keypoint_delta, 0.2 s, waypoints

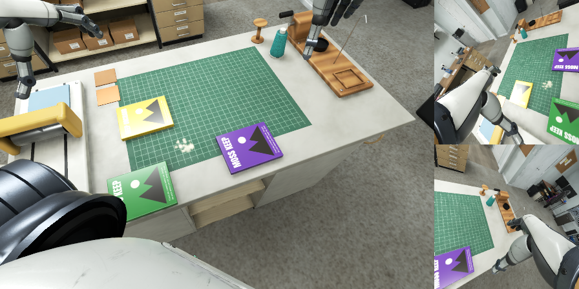R 185 246 386, 0 100 0, 42 0 91, 96, tips 15 -12 123, 21 106 124, 4 106 125, -13 107 122, -28 104 102. L -258 254 304, 2 100 -1, -41 0 -91, 96, tips 15 36 106, 21 -130 107, 4 -130 108, -13 -131 105, -31 -124 85. Camera 592, 0 86 50, 100 0 0

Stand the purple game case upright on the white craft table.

R521501484500499500500499500 L509519510522500492512499496t500500500i500500500m500500500r500500500l500499499
